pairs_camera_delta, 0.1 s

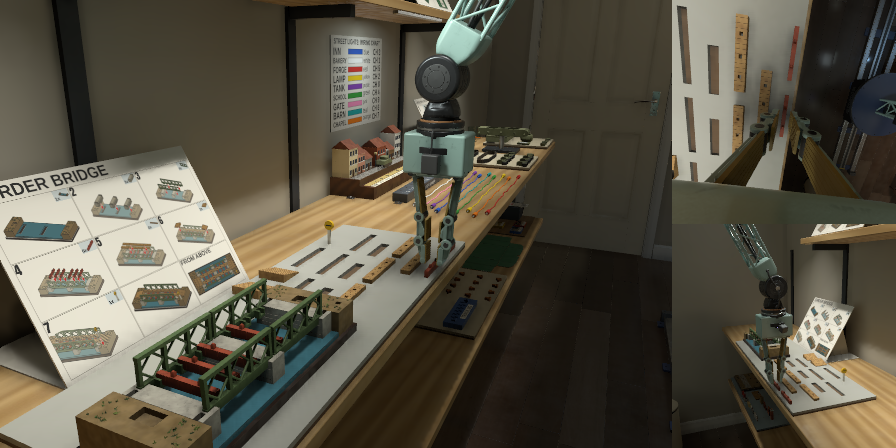R 198 55 1113, 0 96 29, 89 13 -43, 21. Camera 430, 0 -96 -29

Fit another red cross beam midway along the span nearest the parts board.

position x=+0 y=+8 z=+2 rotation rx=+0.0 ry=+0.0 rz=+0.1
